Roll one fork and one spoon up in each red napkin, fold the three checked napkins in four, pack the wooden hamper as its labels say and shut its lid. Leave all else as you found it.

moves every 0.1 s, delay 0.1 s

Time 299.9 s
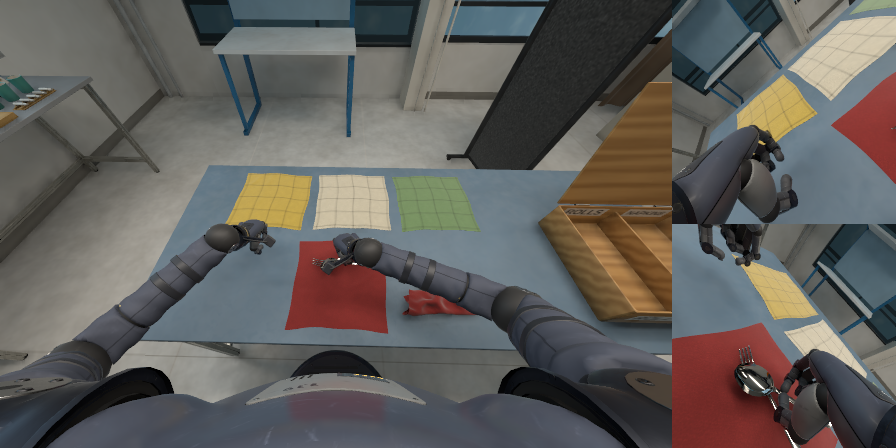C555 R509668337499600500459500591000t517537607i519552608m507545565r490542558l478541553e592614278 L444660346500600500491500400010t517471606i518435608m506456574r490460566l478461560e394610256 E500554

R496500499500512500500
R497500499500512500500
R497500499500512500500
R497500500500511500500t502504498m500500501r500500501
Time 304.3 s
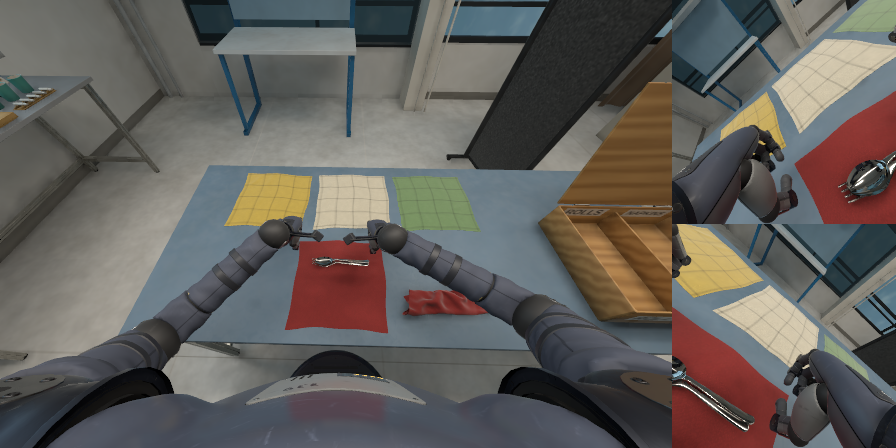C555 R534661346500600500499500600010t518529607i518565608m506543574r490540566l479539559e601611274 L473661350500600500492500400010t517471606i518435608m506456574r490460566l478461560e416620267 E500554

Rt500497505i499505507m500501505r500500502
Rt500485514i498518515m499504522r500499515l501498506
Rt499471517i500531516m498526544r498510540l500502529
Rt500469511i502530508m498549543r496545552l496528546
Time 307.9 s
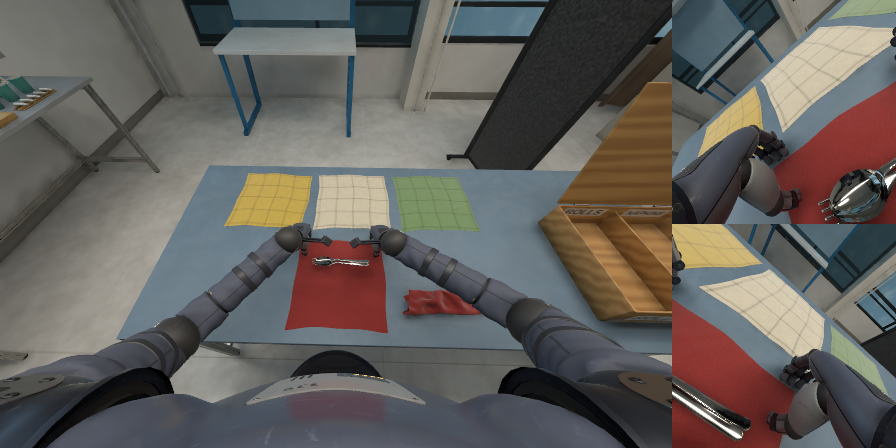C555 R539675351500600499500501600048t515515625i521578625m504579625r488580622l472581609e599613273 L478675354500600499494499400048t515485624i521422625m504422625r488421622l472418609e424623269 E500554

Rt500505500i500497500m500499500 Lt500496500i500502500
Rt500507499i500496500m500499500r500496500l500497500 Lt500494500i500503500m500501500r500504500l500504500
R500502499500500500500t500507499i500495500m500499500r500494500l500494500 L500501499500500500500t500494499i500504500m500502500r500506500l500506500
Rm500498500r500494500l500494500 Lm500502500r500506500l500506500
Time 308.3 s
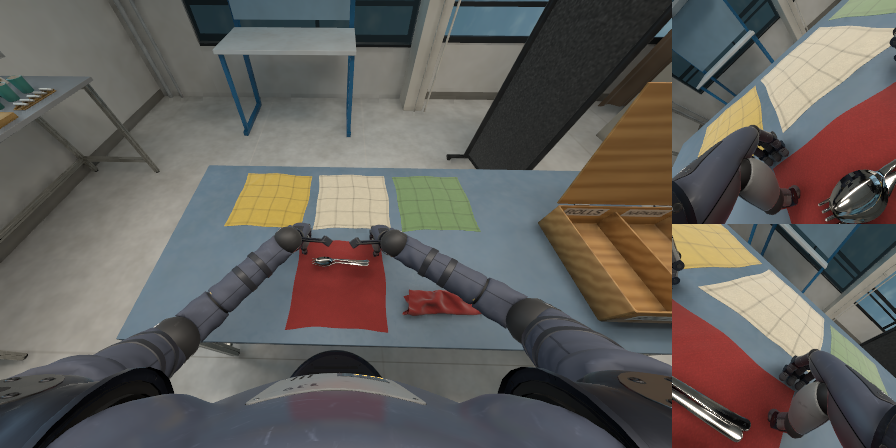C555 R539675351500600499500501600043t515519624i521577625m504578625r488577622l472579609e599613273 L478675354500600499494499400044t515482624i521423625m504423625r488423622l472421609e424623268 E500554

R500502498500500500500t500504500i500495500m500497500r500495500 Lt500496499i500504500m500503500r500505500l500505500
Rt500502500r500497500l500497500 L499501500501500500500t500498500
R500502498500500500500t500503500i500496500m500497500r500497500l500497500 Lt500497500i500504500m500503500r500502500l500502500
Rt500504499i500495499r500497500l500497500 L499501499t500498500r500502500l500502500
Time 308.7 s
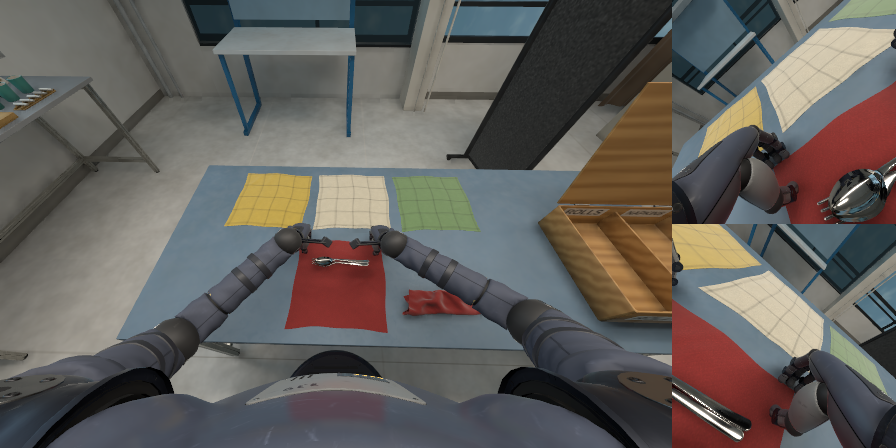C555 R539675351500600500500500600034t515525624i521572625m504575625r488570622l472572609e599613272 L478675353501600500494500400035t515476623i521427625m504426625r488430622l472428609e423623268 E500554

R501502499500500500500m500497499r500497500 Lt500496500i500504500m500503500r500502500l500502500
R500502499t500503500i500496500m500497500l500498500 L499501499500500501500r500502500l500503500
R500501499501500499500t500502500 Lt500496500i500504500m500503500r500502500
Rt500502500r500498500l500498500 L500502499501500500500i500504500m500503500r500503500l500503500
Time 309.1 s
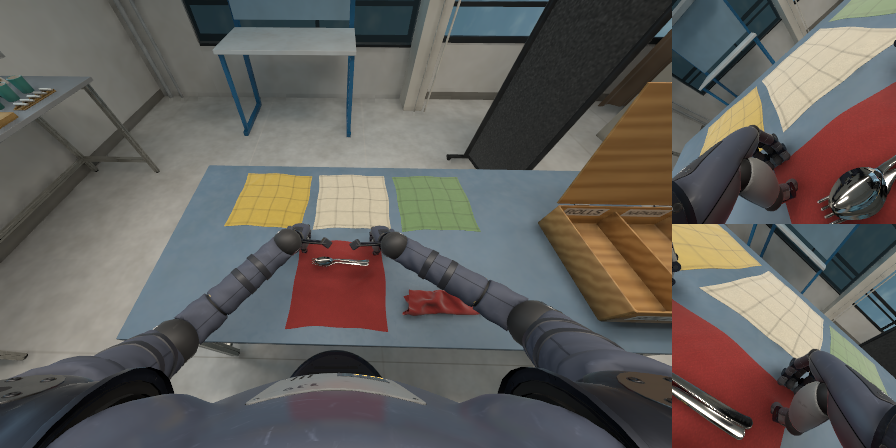C555 R539675350500600501500499600026t515528623i521568625m504571625r488567622l472569609e599614272 L478675353500600501494501400028t516473624i521430625m504429625r488432622l472431609e423623267 E500554

Rt500503500i500497500m500498500r500497500l500497500 Lt500497499i500504499r500503500l500503500
R500502500t500503500m500498500 Lt500497499i500504499m500503499r500503500l501503500
R501502500500500500500t500503500m500498500r500498500l501498500 Lt500497500m500502500r500503500
Rt500503500i500497500m500498500r500498500l501498500 L501501501
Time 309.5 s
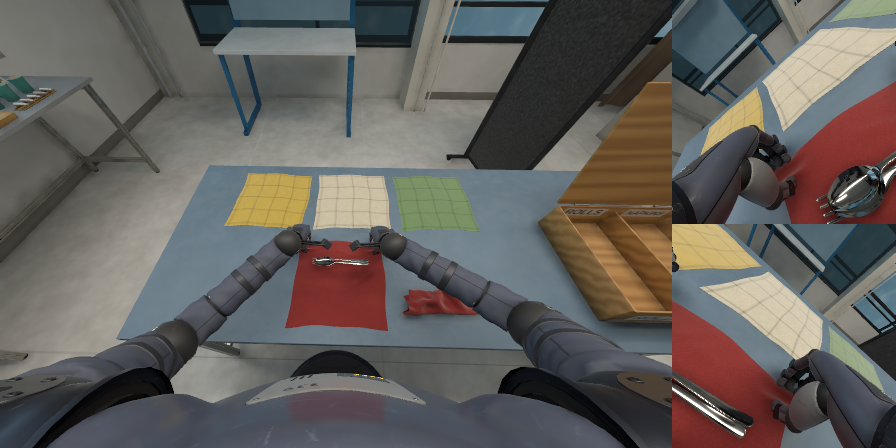C555 R539675350500600502500498600021t516531623i521566625m504569625r488564622l472566610e599614272 L478675353500600502494502400021t516470623i521435625m504433624r488436622l472434609e423623267 E500554

Ri500497499m500497499r500498500l500498500 Ll500501500
Rt500503500i500497499m500497500r500498500l500498500 Lt500498500i500502500m500502500r500501500l500502500
Ri500497499r500498500l500498500 Lt500497500
Lm500502500r500502500l500502500
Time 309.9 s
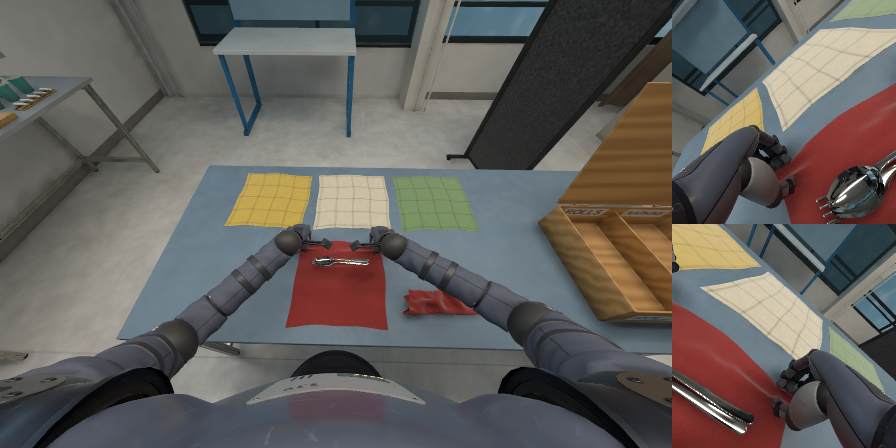C555 R539675350500600502500498600016t516534623i521563624m504566625r488562622l472564610e599614272 L478675353500600501494501400018t515468623i521436624m504434625r488438622l473436609e423623267 E500554

Rt500502500i500498500m500499500r500498500l500498500 Lt500497499i500502500m500502500l500502500
Rt500501500m500499500 Lt500497499r500502500
Rt500499500r500498500l500498500
Rm500499500 Lt500500501l500501500
R500502500t499498501i500501501 L499501500t500502501r500501500
Rt499498501 Ll500501500
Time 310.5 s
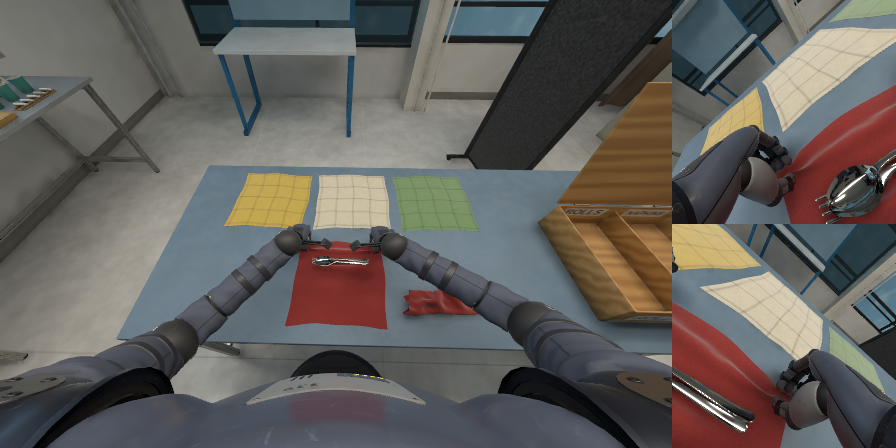C555 R539675350500600501500499600013t516535623i521561624m504564625r488559622l472561610e599614271 L478675353500600502494502400013t516465623i521438625m504437625r488440622l473438609e423623267 E500554

Rt499500500i499500500 Lt499500500i500501500m500501500r500501500l500501500
R500502500501500500500t500504499i500497499m500498500r500499500l500499500 L500501500501500500500t500496499i500503500m500503500
Rt500505499i500496499 Lt500495499
R501502500501500500500t501505498m500498499 L500501500501500500500i500503499r499501500l500501500
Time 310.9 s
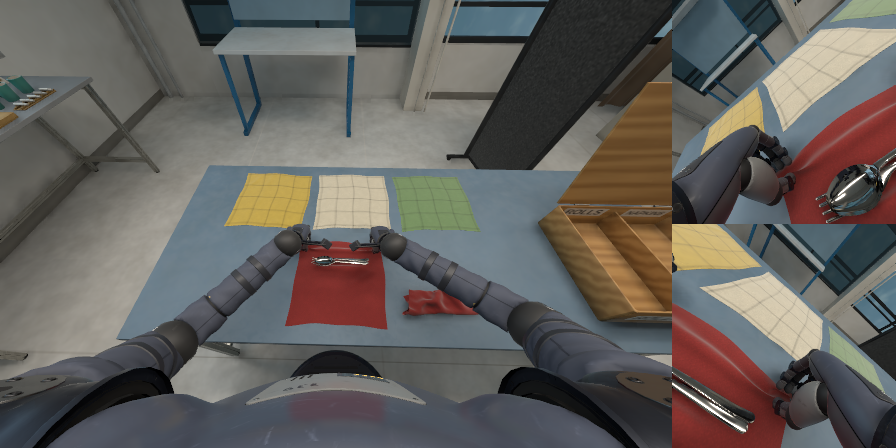C555 R539675350500600502500498600011t515535623i521560625m504563625r488558622l472560609e599614271 L478675353500600502494502400011t516464623i521440625m504438625r488442622l472440609e423623266 E500554

Rt500504499i500497499m500498499r500499500l500499500 Lt500496499i500503499m500502499r499502500l500502500
R500501500501500500500 L500501500501500500500r500502500
R501501499 L501501500
R501501499501500500500t500501500 L501501500501500500500
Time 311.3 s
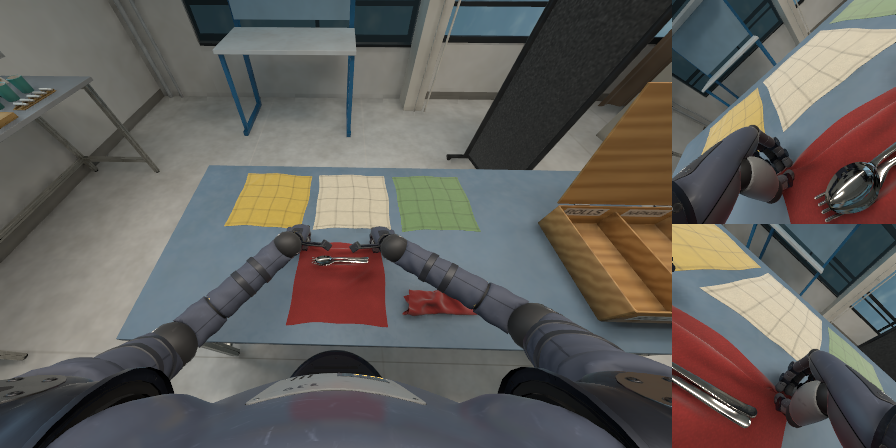C555 R539675350500600503500497600003t516541622i521556624m504561624r488557622l472559609e599614270 L478675353500600503494503400003t516460622i521443624m504441624r487443622l472442609e423624266 E500554

Rr500499500l500499500 L500501500501500500500r500501500
R500501500501500500500m500499500 L500501500501500500500t500498500m500501500l500501500
L500501500501500500500i500501500
hold
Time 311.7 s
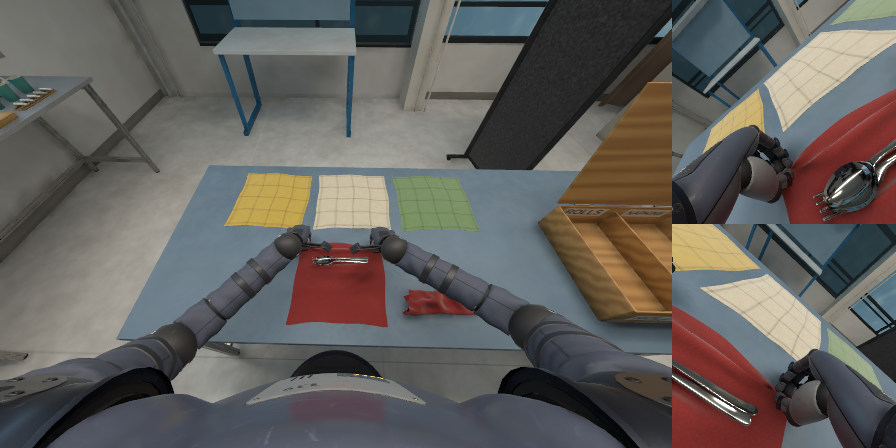C555 R539675350500600505500495600001t516542622i521556624m504560624r488556622l472558609e599614270 L478675353500600505494505400002t516459622i521443624m504441624r488444622l472442609e423624265 E500554

Ri500499500 Li500502500m500501500r500501500l500501500
Lt500498499
Rt500501500 Lm500501500r500501500
Ll500501500
Rr500499500
Ri500499500m500499500l500499500 Lt500499500
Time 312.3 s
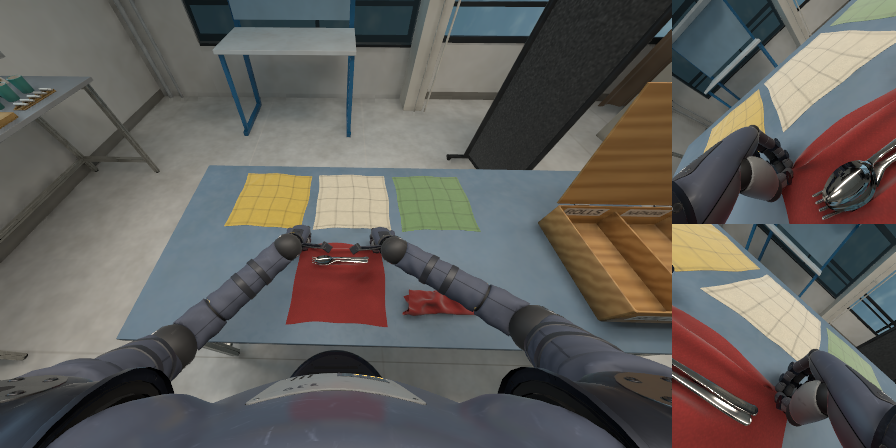C555 R539675350500600505500495600000t516542622i521556624m504559624r488556622l472558609e599614270 L478675353500600505494505400000t516457621i521445624m505443624r488446622l472444609e423624265 E500554

L499500500
hold
Rt500501500i500498500 Li499501500m500501500r500501500
Rt500502500 L500501501t500498500i499502500
Rt501507498i499495499m500498500r500499500 Lt501493498i500504499m500502500
Rt501509497i499494498m500497500l500499500 Lt501491496i500505498m500503499r500501500l500501500
Rr500498500 Li500506498
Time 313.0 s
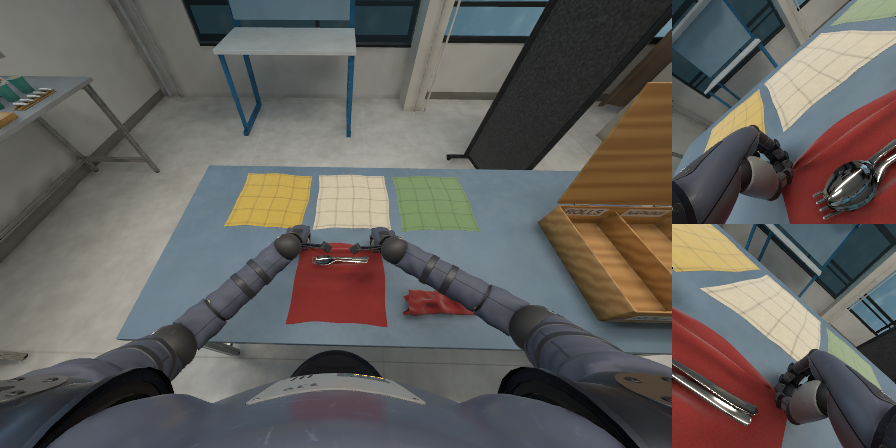C555 R539675350500600505500495600000t516543622i521555624m504558624r488555622l472557609e599614270 L478675353500600505494505400000t516456622i521446624m505444624r488447622l472444609e423624265 E500554

Rt501507497i500494498m500497499l501498500 Lt500493497r500501500
R500500500501500500500 L501499500501500500500
R500498499502500500500r500499500 L501497499502500500500m500502500
R500495499503500500500l500499500 L500495499502500500500t501494498l501501500
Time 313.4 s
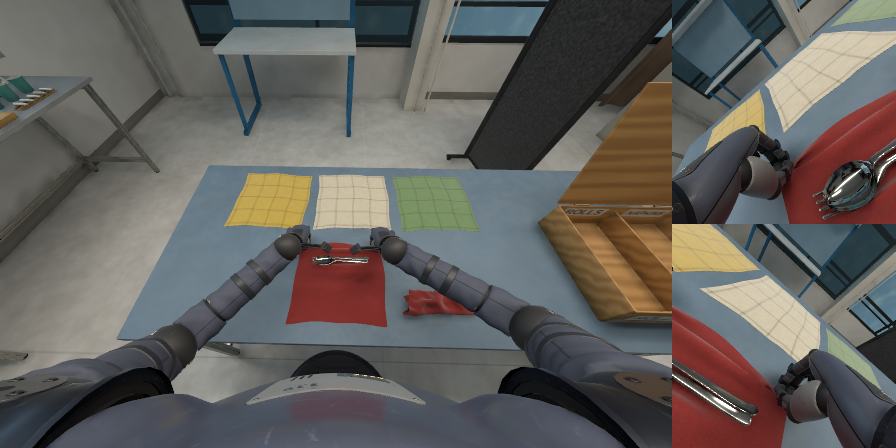C555 R539675350500600506500494600000t515547621i521554624m504555623r488553622l473555609e600614269 L478675352500600506494506400000t515454620i521446624m504445624r488448622l472445609e423624265 E500554

R500492499503500500500e504498499 L499493499503500500500
R500491499503500500500e504497499 L500492499504500500500r500501500
R500492499504500500500m500499500e503499498 L500492498504500500500m500502499l500501500
R500494499503500500500 L500493499503500500500t502493497
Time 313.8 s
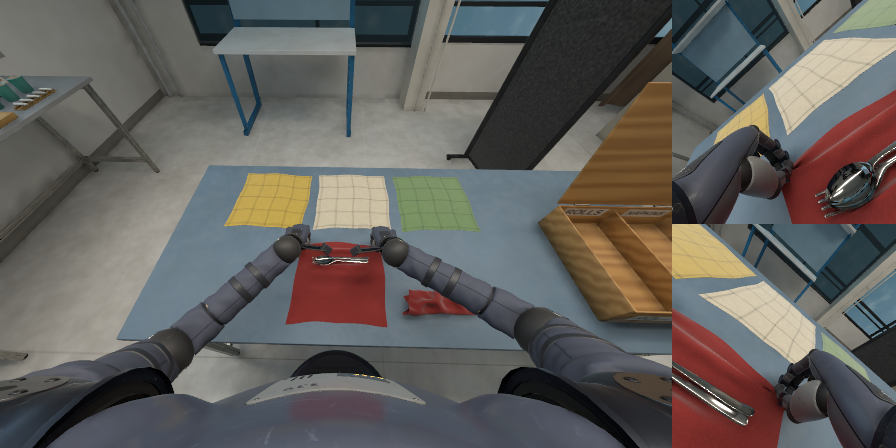C555 R539672349500600510500490600000t515547621i521554625m504555623r488552622l473554609e601614268 L478672352500599510494510401000t515454621i521446624m504446624r488448622l473446609e422624263 E500554

R500494499503500500500t500495504i500497501m500499502r500495500l500495500 L500495499502500500500
Rm500498502 L500496500
Rt500497503i500495500m500497501 L500498500501500500500
Rt501502501i499496499m500499500r500502500l500501500 Li499507498
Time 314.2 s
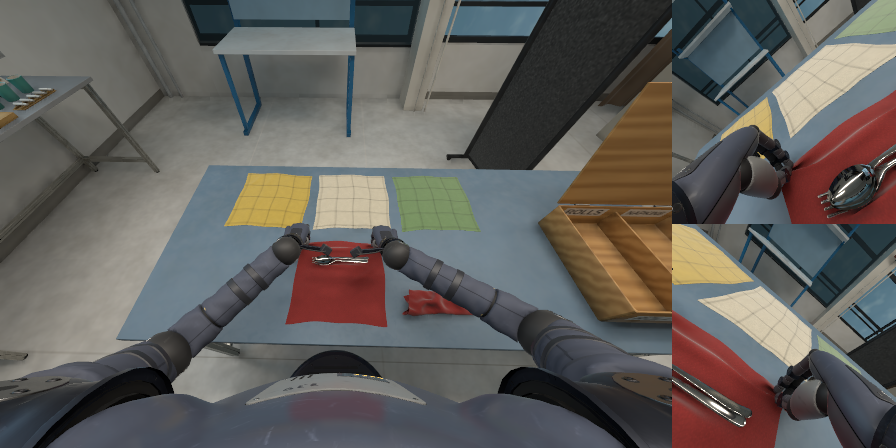C555 R539670349500599514500486599000t514542624i522553626m504553625r488548622l472550610e602614267 L478670352500599514494514401000t515453621i521446625m504446624r488449622l473447609e421624262 E500554

Rt501508497i499494498m500498499l500503500
Rt502513495i499492497m500497498
Rt502515494i499490496m500496498
R500499499t503516493i499489495m500495498 L500500499r500501500
R500497498501500500500 L500498497
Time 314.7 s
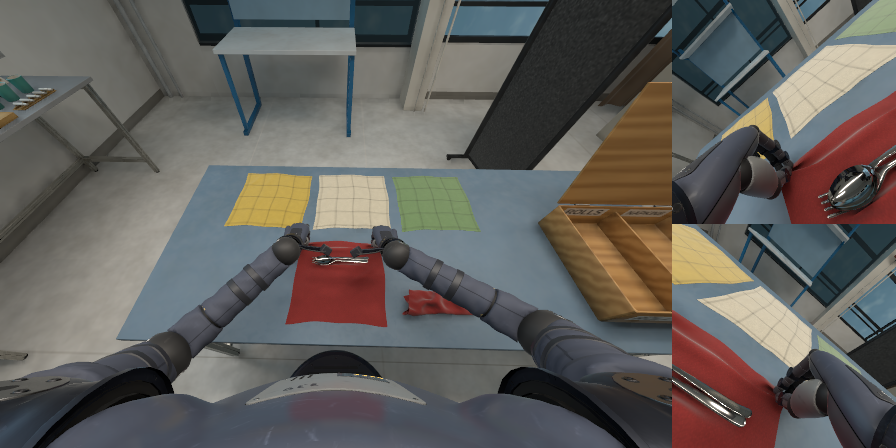C555 R539670349500599514500486599000t514544624i521552626m504552625r488551622l472552610e602614267 L478670352500599514494514401000t515453621i521445625m504446624r488449622l473447609e421624261 E500554

R500495496 L500496495501500500500
R500494494502500500500i498489496 L500494493502500499500
R500493493503500500500 L500493492503500499500
R500492492503500500500 L499492491503500500500e493499493
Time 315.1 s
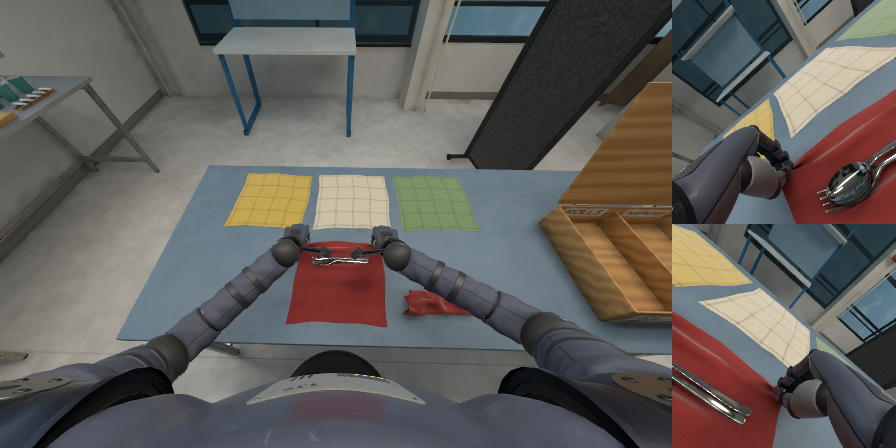C555 R539668348500599516500484599000t514546623i521552626m504551625r488551622l472552610e603614266 L478668350501599515494515401000t515453621i521445625m504446624r488450622l473447609e420625260 E500554

R500492491503500500500t503514494 L500492490503500500500
R500493490503500500500 L500493489503500500500
R499493490503500500500 L500494488503500500500
R499493489504500500500 L500494488503500500500
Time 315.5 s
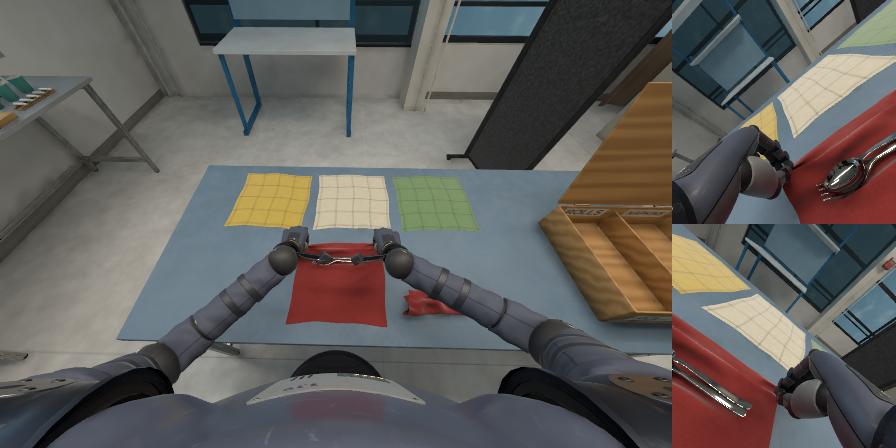C555 R539665344500598520500480598000t513545623i520552626m504551625r488551622l472552610e605614262 L478665346501598520494520402000t515453621i521445625m504446624r488450622l473447609e418625256 E500554

R500495488504500500500 L500494488504500500500
R500495488504500500500 L499495488504500500500
R500496489503500500500 L499496487504500500500
R500497489503500500500 L500496488503500500500t500505504i500504501m500502502r500504500l500504500
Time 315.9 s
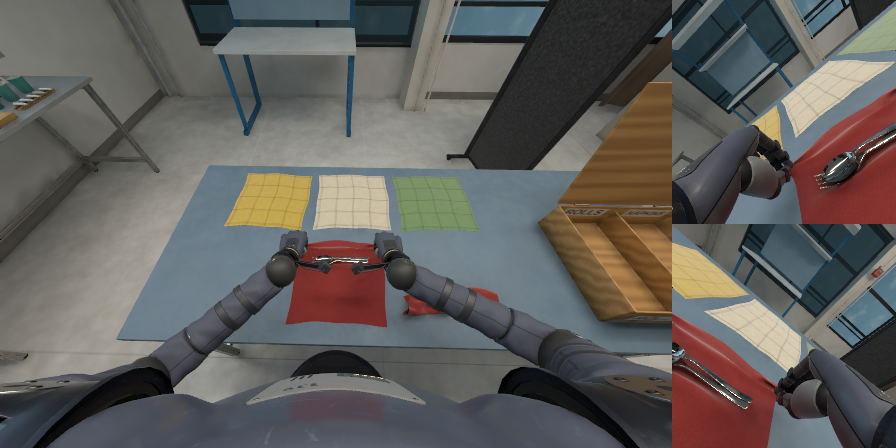C555 R539662339500597526500474597000t513545623i520552626m504551625r488551622l472552610e607614258 L478662341501597525494525403000t515453621i521446625m504447624r488450622l473447609e416625250 E500554

R500497490503500500500 L501497489503500500500r500499500l500502500
R500498491502500500500e504499495 L500498491503500500500t500502503m500503501r500499500l500499500
R500499492502500500500e503499497 L500498493t501496499i500506498m500502499
L500499496501500500500t501492497i500505498m500503499
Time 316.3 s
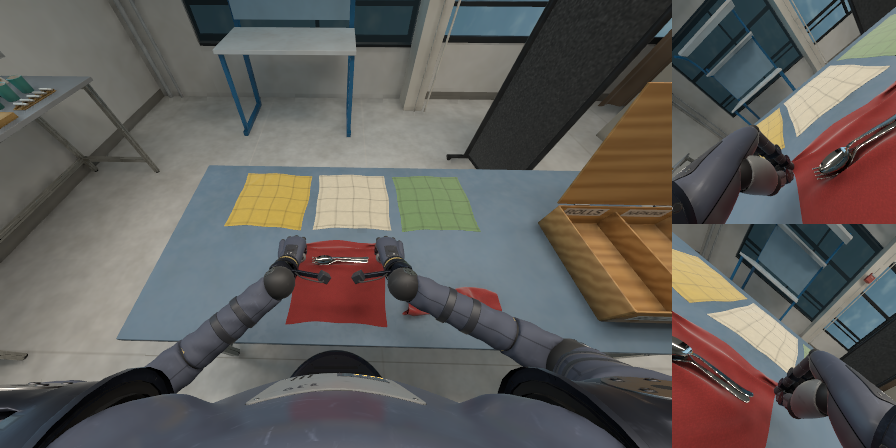C555 R539661335500595530500470595000t513545623i520552626m504551625r488551622l472552610e608614255 L478661337501595530494530405000t514459625i521448626m504449626r488450622l472449609e414625245 E500554

Lt502490496i499506497
Rm501497498 Lt502489496m500503499
Lt502491497i499504498m500502499
Rt503515494 Lt502489496i500505498m500502498
Rm500496498
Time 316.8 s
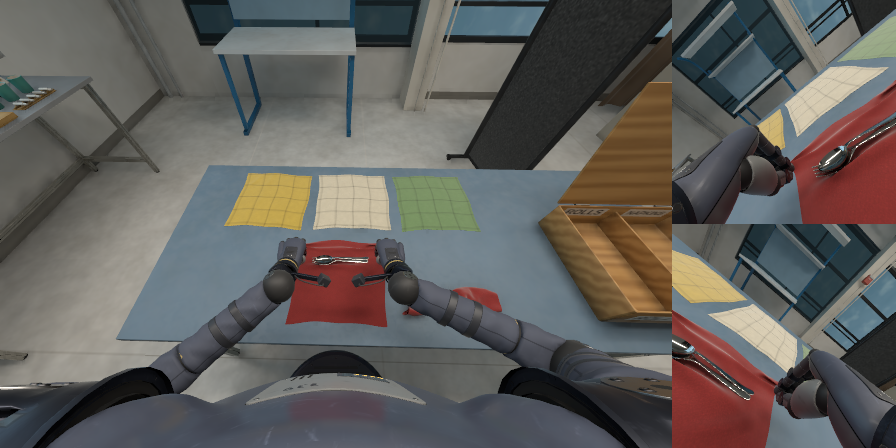C555 R539661334500595531500469595000t513545623i520552626m504552625r488551622l472552610e609614254 L478661336501595531494531405000t513458624i521451625m504450625r488450622l472447609e414625244 E500554

Lt503488496
Lt503490497i499504498m500502499
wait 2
Lt503488496i500505498
Lm500503499
Lt503490496i499504498m500502499
Lt502493498i499502499m500502500
hold
Lt503489496i500505498m501502499
Lt502491497i500503499
Lt502493498i500502499m500501499
Lt502493498
Lt502492498i499503499
Lt502493498i499502499
Lt502492498i499503499
Lt503490497i500504498m501502499
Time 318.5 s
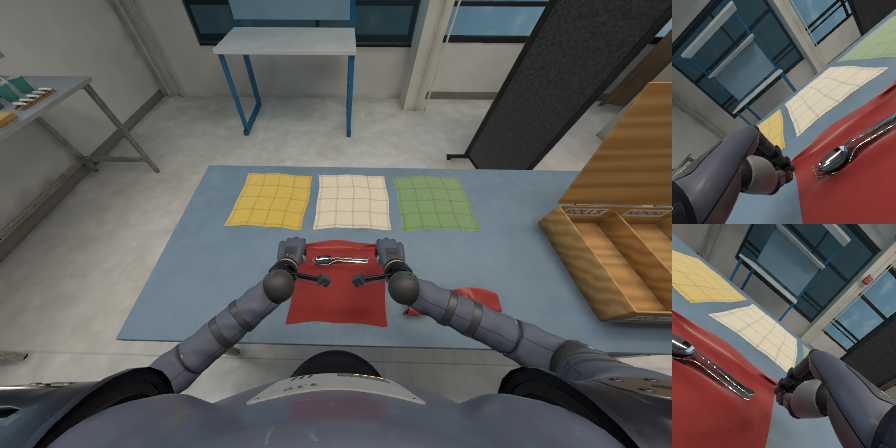C555 R539661334500595531500469595000t513545623i520552626m504551625r488551622l472552610e609614254 L478661336501595531494531405000t513458625i521450625m504450625r488450622l472447609e414625244 E500554

Lt503491497
hold
Lt502494498i499502499m500501499
Lt502494498
Lt502492498i499503499
Lt503488496i500505498m500503499
hold
Lt503490496i500504498
Lt502496499i499501500m500501500
Lt502495499
Lt502492498i499503499m500502499
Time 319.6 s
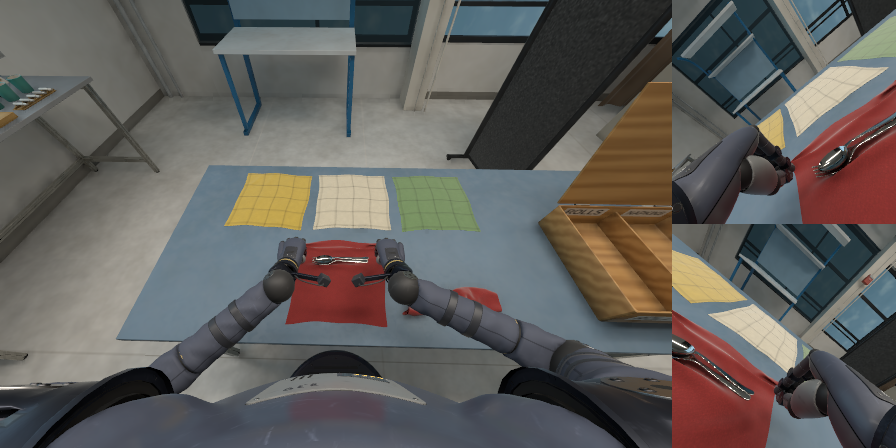C555 R539661334500595531500469595000t513545623i520552626m504551625r488551622l472552610e609614254 L478661336501595531494531405000t513458624i521451625m504450625r488450622l472447609e414625244 E500554

hold
Lt502494498i500504499m500501499
hold
Lt502493497m501502499
Lt502491497i499505498
Lt502490496i499506497
Lt503488496i499508497m500504498
